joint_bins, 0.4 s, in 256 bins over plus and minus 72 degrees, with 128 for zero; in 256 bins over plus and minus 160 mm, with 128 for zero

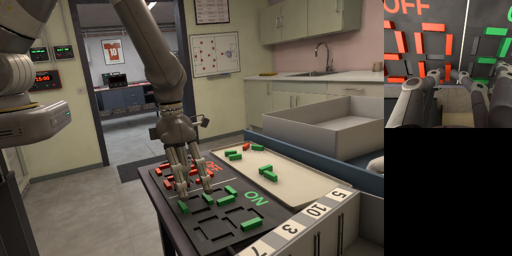R joints 12 35 -6 124 -1 24 53, 474 -145 46, 0 -3 -100, 16 -99 3, 9, tips 0 -18 176, 30 110 168, 0 15 179, -30 110 168. Torso joints 842. Camera 398 -765 337, 19 95 -24, 97 -22 -11

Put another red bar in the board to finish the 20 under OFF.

128 130 128 127 128 127 128 19 128 123 130 128 128 128 128 135 130 128 128 128 128
